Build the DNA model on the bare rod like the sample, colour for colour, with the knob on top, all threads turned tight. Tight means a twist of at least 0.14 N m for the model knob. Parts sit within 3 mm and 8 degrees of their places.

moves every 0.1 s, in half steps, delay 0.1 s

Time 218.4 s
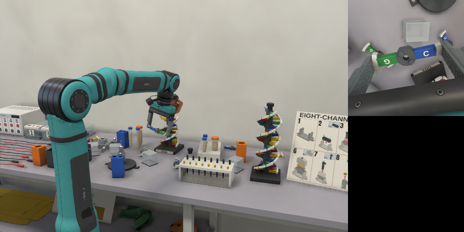C515 R479608587480598502417482553099

R495586372505412481500
R496582377505410481500
R500582388507416483500
R499580404508424486500
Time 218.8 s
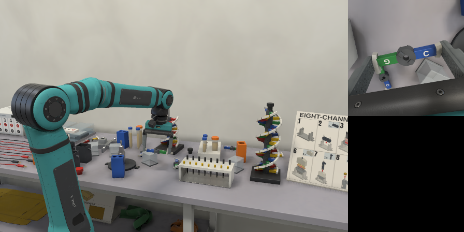C515 R479624565492600497400492504099

R501580428506442491500
R499576450504460495500
R499566473501480496500
R499552487501492498500
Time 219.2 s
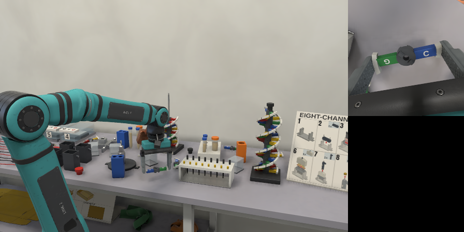C515 R479638551499600499406499465099

R499534496
R498520499
R498508499
hold
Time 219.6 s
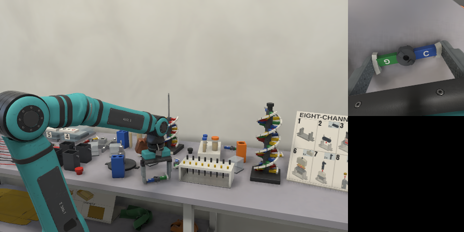C515 R478646549500600499408500462099

hold
hold
R498500499500500500511
hold
hold
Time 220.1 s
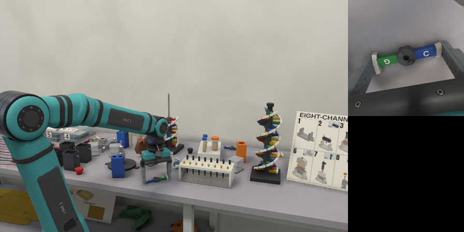C515 R478646549500600500408500462107

hold
R501496498
R501486498
R501474498500498500496
R499454498501494498500
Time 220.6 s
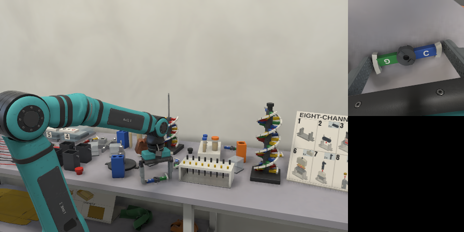C515 R479645549500600499408500462107

R497438495501486496485
R495430488502472492500
R493432481501454488477
R492446475500436484500
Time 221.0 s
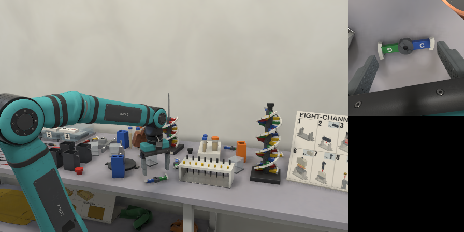C515 R478635548503600500412503452081

R490458475499422479477
R490472475499414475500
R487480478497412474490
R488490484493414471500
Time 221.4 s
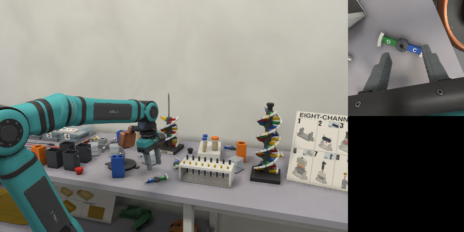C515 R477628544515599504445512418038

R490500491492414469500
R491510504489416466500
R491516510487418465500
R493520519485426465500
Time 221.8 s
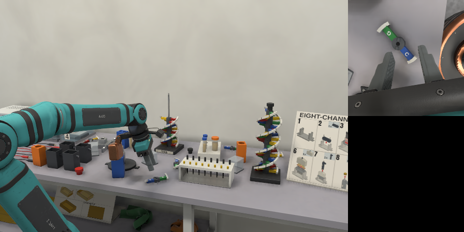C515 R475629543530595511496512401037

R494522521486436469500
R497518520490452476500
R496514515494468484500
R498506508498484491500
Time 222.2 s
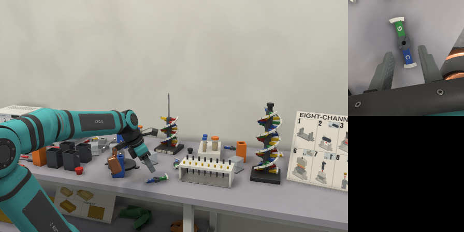C515 R474633547542589517536501407037

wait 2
R500498500500500500500
hold
R500500500
R498506499
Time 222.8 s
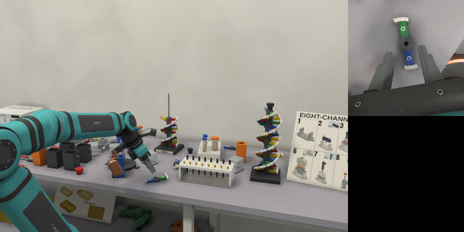C515 R474633548543588518539500408037

R498516499
R498530499
R500542500
R498548499
